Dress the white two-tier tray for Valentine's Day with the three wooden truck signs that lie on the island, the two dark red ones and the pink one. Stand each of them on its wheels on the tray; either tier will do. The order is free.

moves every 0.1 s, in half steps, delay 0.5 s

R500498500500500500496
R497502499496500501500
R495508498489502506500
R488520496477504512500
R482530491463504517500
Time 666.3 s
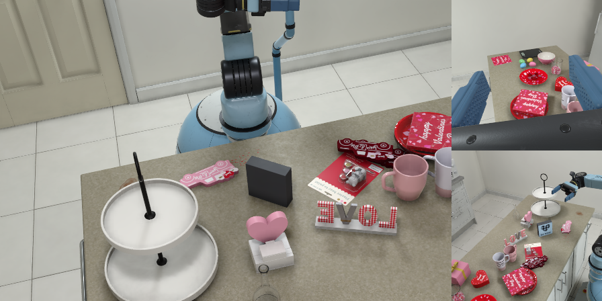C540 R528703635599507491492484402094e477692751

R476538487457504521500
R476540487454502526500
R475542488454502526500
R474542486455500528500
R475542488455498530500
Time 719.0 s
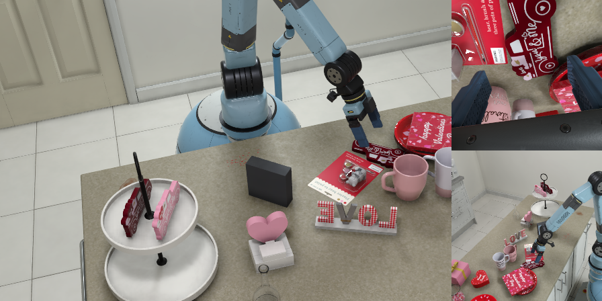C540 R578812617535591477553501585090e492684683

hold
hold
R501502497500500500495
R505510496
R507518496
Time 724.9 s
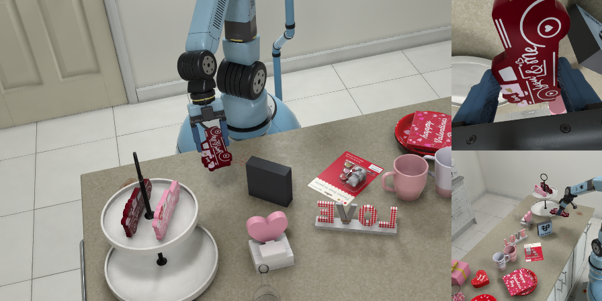C540 R456789593507591459599500517067e488682708

R412524551500522500500
R420544551500520500500
R430560549501518502500
R439574549501516502500
R442580547500516500500
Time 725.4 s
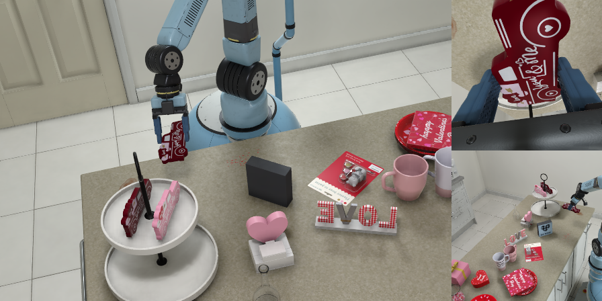C540 R428790605498591458600500496067e487682708

R444580545500516500500
R447578544501514502500
R459568535501512502500
R471556525500510500500
R484540514
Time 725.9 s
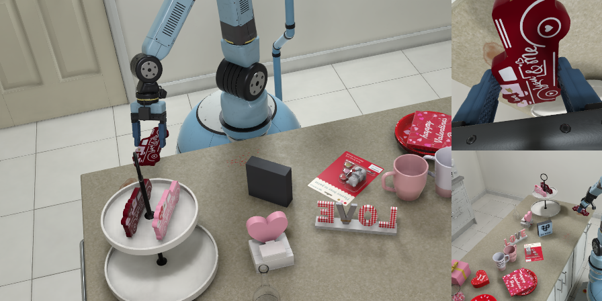C540 R409807618492591459598500479068e478682699

R494528508
R499516503e481504494
R498508501
hold
R502498499
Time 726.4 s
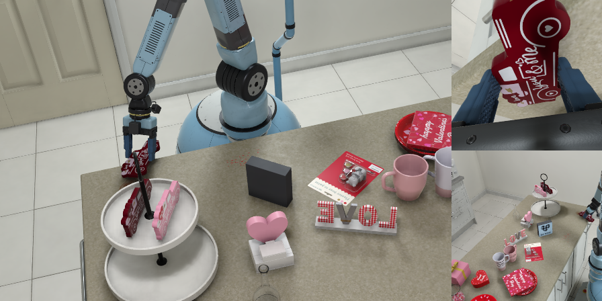C540 R399825626488591460595500470068e465684687

hold
hold
R500498500500500500516
hold
hold
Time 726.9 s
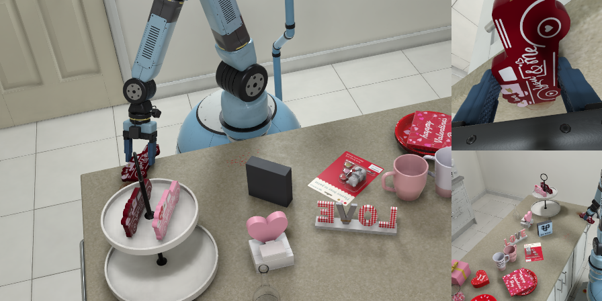C540 R399827626487591460595500470068e462685686

hold
hold
hold
hold
hold
R498496501
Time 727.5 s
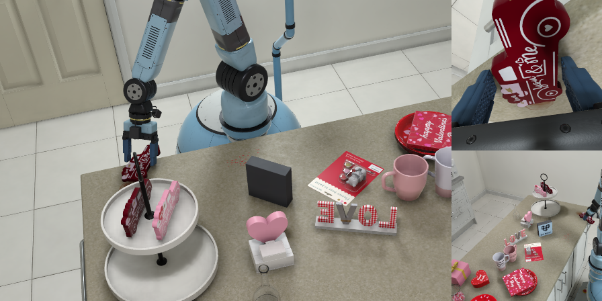C540 R399827626487591460595500470084e462685686

R498492501
R501488502
R501482502499500496500
R499478504497502491500
R497480510494502483500
R497486516493502475500
R495492516491502467500
R496496518488502464500
